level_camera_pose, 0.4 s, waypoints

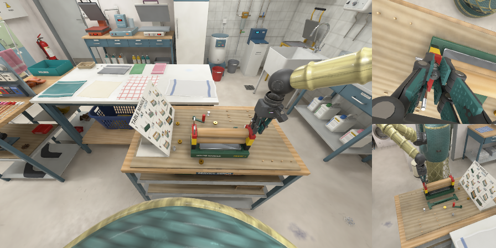R 332 454 426, -1 100 0, -100 -1 2, 12. Base. Camera 685, 0 71 70, 100 0 0
R583614356499600500400499502012 B500500500

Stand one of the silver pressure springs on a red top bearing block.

R583619357499600500400499502009
